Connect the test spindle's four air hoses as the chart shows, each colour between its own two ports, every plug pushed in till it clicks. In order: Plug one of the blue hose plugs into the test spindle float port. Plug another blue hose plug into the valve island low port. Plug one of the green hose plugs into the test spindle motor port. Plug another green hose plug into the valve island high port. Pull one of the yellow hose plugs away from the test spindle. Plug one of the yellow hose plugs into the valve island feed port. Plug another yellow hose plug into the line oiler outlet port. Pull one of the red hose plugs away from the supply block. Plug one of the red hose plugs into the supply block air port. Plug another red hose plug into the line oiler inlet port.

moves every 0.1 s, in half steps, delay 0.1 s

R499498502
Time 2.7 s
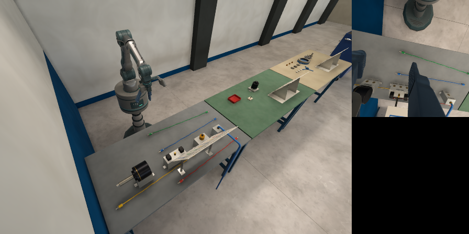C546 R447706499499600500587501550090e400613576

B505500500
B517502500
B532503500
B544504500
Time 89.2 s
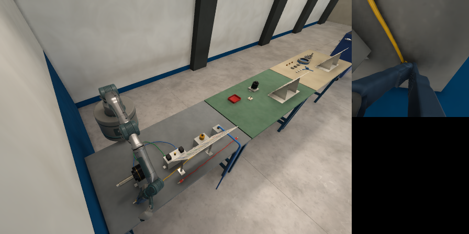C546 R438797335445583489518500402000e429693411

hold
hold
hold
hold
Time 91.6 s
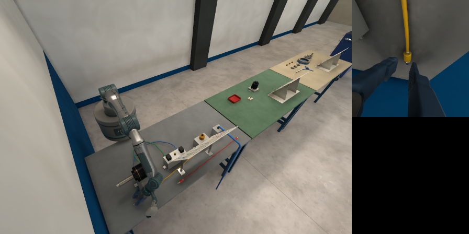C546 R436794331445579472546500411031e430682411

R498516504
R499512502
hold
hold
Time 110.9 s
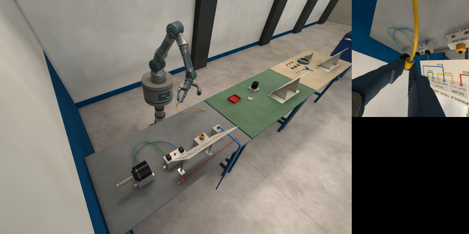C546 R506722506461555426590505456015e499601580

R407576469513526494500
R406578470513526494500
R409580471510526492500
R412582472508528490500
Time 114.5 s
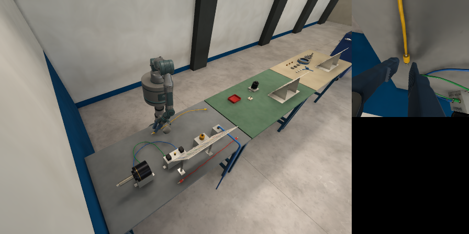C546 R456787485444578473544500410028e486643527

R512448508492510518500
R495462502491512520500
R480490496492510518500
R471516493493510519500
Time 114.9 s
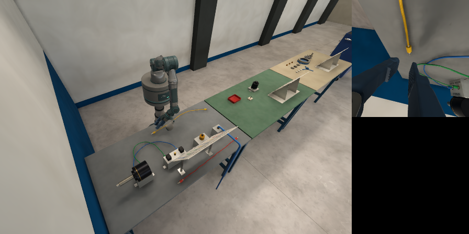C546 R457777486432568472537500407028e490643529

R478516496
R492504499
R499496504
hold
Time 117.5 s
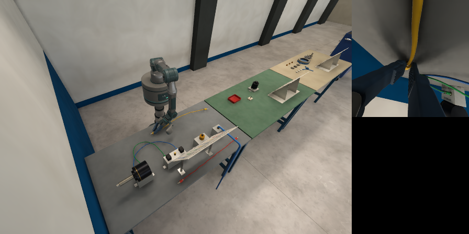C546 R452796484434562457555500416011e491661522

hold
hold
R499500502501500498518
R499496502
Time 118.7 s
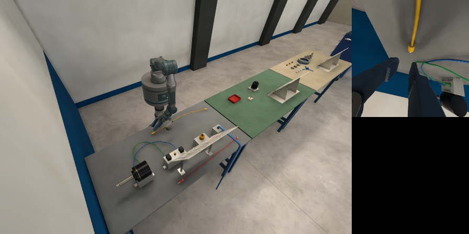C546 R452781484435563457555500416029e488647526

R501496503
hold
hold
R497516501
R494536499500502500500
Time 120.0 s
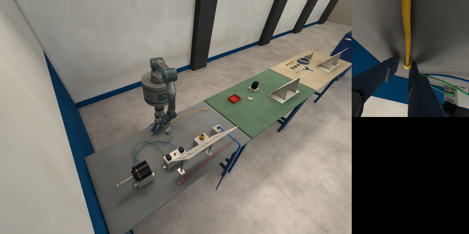C546 R450796483434563459553500415029e489661521

R501498503500500500472
hold
hold
hold
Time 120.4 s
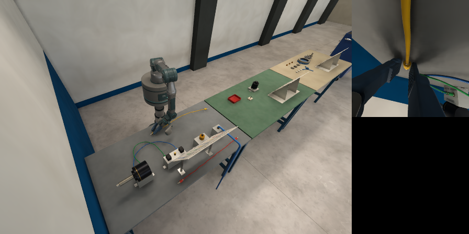C546 R450796483434563459552500415016e489661521

hold
hold
hold
hold
R502482501
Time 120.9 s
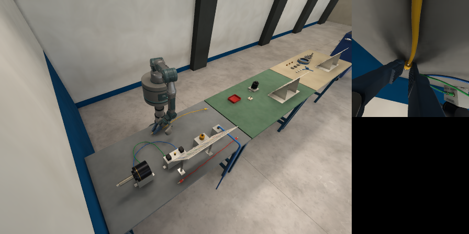C546 R450796483434563459553500415015e489661521

R505464496500498500500
R511450485500486500500
R518448474500474500500
R525454462498460499500
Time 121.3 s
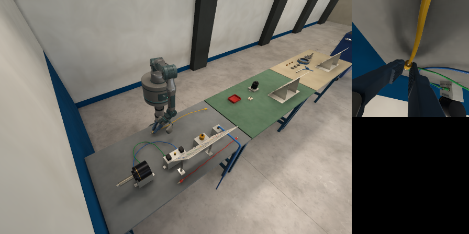C546 R453787480438563453561500421015e488652524

R532462454500450500500
R536472449500446500500
R539478448499446501500
R540482446497446500500
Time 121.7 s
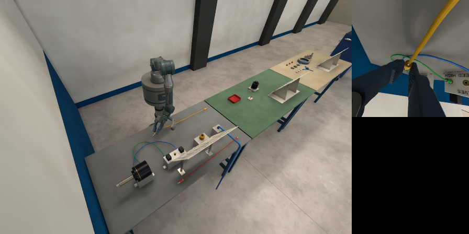C546 R460781469461563433587501450015e482646524

R540486446499446498500
R540490449499444498500
R541492448500444500500
R542496449500444500500
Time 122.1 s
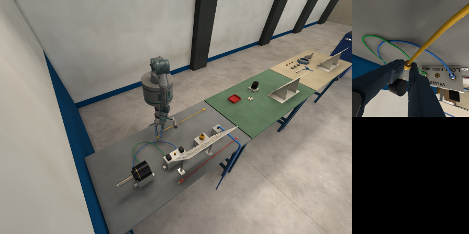C546 R470779457491563423599500488015e473645523

R543500451500446498500
R542504452500446498500
R540508451500444500500
R539516454500444500500
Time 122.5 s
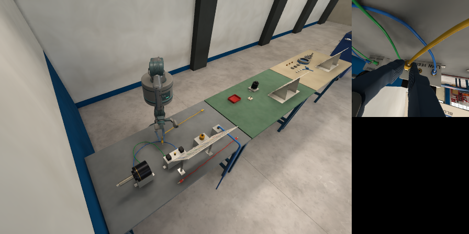C546 R479781446523563426596500529015e462648520

R537522461500446500500
R530526469500454500500
R521524479500466500500
R511514491500482500500
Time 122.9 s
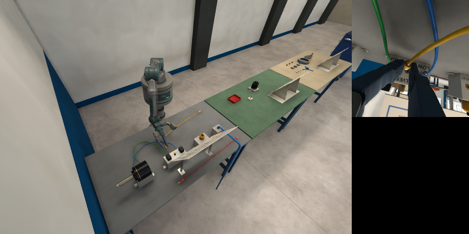C546 R486787439546563438581500559015e456658516

hold
hold
hold
hold
R515494491498498499500
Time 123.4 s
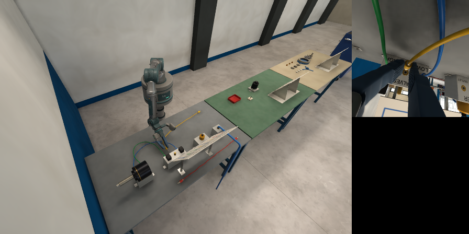C546 R486787438547563439579500561015e455659516

R529490482
R533490477500498500500
R527490478
R520492480
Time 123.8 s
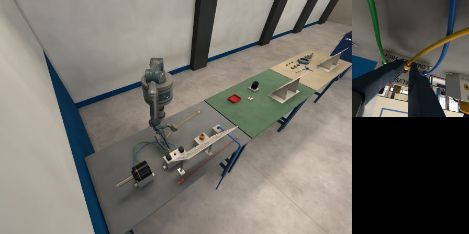C546 R491786434549563439578499562015e459660516

R514496486
R510496487
R509496492
R509496492
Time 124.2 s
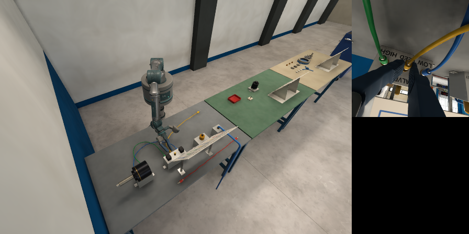C546 R494786430549563439578499562015e461661515

R509496492
hold
hold
hold
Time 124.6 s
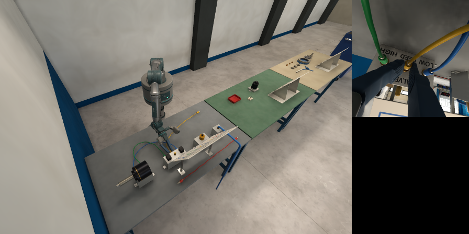C546 R495786429548563439579499562015e461662515

R512494491
R517494485
R518494483
R515492484
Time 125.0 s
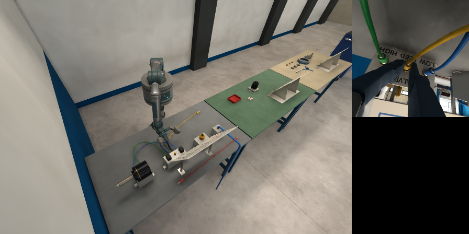C546 R496786427548564439579499561015e462663515

R517492481
R517492481
R515490484
hold
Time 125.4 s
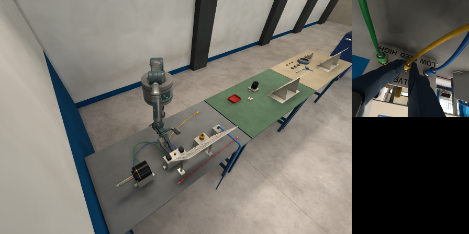C546 R497786426548565440579499562015e463663515

hold
hold
R510492490
R505492496
R502494504
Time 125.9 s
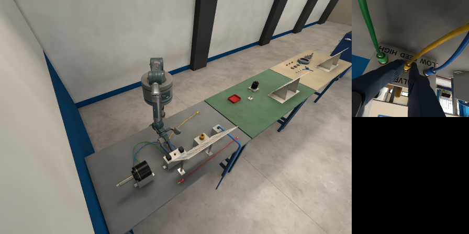C546 R497786426548564440579499562015e462663515

R498494509
R497494510
hold
hold
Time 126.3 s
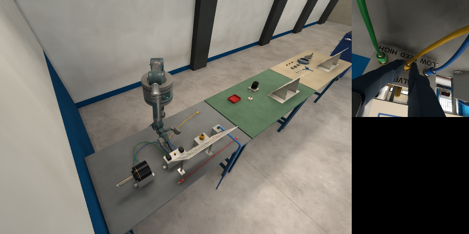C546 R497786426549563439578500562015e462663515

R501496506500500500513
R502496504
R499490512
R494482523
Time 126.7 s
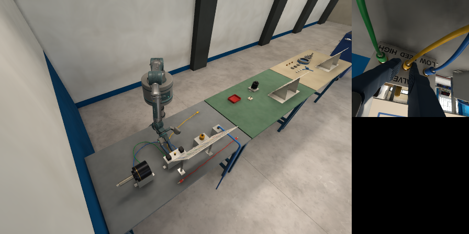C546 R497785427549563439578500562029e462662515

R497474546
R505468568500498500500
R521468593500486500500
R538472610500474500500
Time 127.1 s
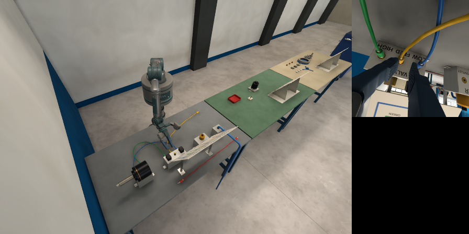C546 R498780441551563441576500565029e462652518

R551478618500466500500
R560482619501462501500
R564486617501462501500
R567488618500462500500
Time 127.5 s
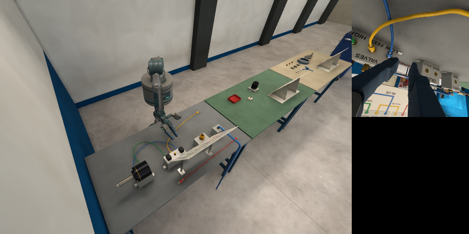C546 R510776466563563455557500582029e465643522

R566490620502462499500
R565492619502462499500
R565492618500462500500
R565494621500460500500
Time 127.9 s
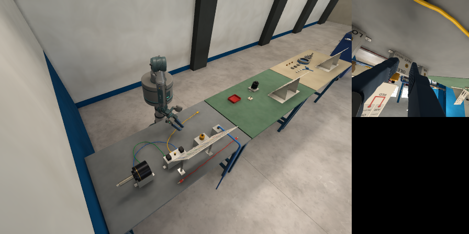C546 R523774491573563474533501594029e472639525

R562496621502460499500
R562496621502462500500
R560494622502462500500
R560496623500462500500
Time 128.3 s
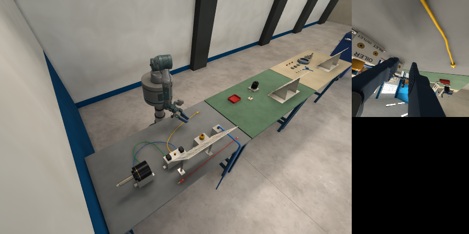C546 R536773516577563495506500600029e483637529

R558500622500462500500
R558502621502462498500
R558506618502462498500
R558512614500462500500
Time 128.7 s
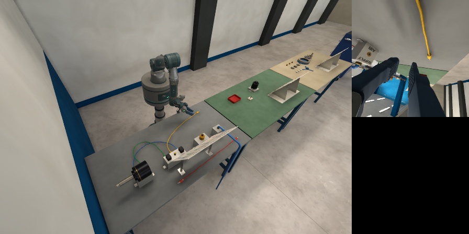C546 R549774542576563517479500598029e497638535

R555520600500462500500
R549526582502464501500
R537528557502466501500
R527526537501468498500
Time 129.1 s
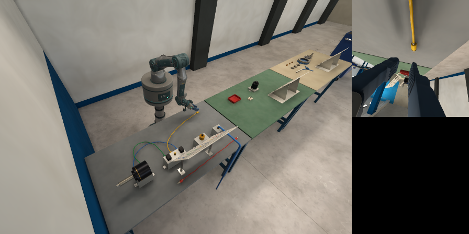C546 R559779560568564536453500588029e511643541

R513516518501480498500
R501504506
hold
hold
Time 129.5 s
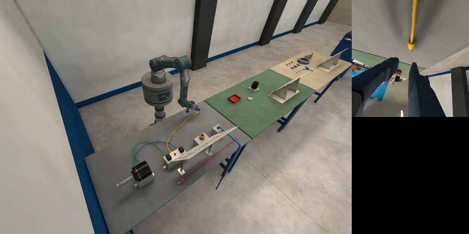C546 R561781562565563542445500584029e514646541

hold
R500516500
R498536499
R499546497497500501500
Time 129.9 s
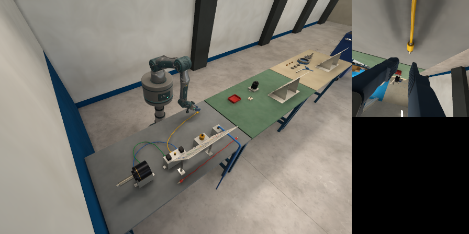C546 R561786562565563542446500584029e515650539

R497544498
R497536501
R497528500500500500500
R498518499
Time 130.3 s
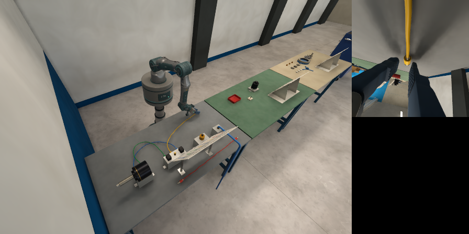C546 R561794561565564542445500584029e516658537

R497512500
R499506502
hold
hold
